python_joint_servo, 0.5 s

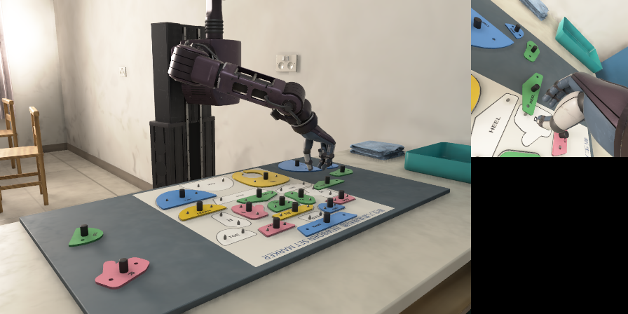R joints 89 51 -106 81 119 -44 -47, 548 -199 79, -1 -1 -100, 47 88 -1, 22, tips 12 22 104, 20 57 105, 5 56 105, -8 34 55, -19 34 48. Torso joints 639. Base. Camera 961 -1118 333, -58 79 -23, 81 59 0
arm.servo_j([1.545, 0.897, -1.856, 1.418, 2.076, -0.771, -0.828])
arm.gripper.move(0.022)
arm.move_thumb(0.012, 0.022, 0.104)
arm.move_index(0.020, 0.057, 0.105)
arm.move_middle(0.005, 0.056, 0.105)
arm.move_ring(-0.008, 0.034, 0.055)
arm.move_little(-0.019, 0.034, 0.048)
torso.move(0.639)
base.move(0.000, 0.000, 0.000)

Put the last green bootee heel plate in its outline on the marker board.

arm.servo_j([1.606, 0.790, -2.008, 1.558, 1.777, -0.521, -0.261])
arm.move_middle(0.005, 0.057, 0.105)
arm.move_little(-0.018, 0.033, 0.049)
